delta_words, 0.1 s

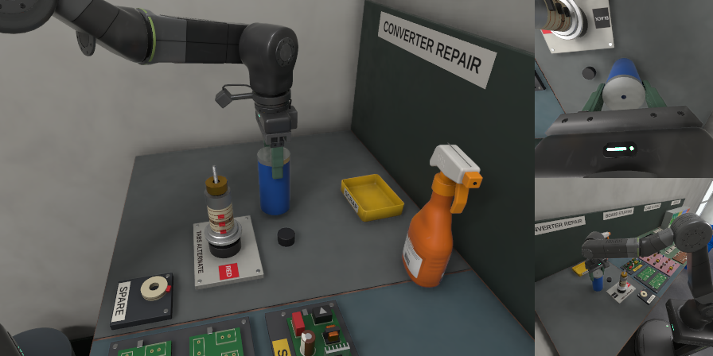R -1 378 611, 0 100 0, -19 0 98, 65. Base. Camera 1434, -2 56 83, 100 4 0

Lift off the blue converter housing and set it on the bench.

R down 3 close 8 B500500500
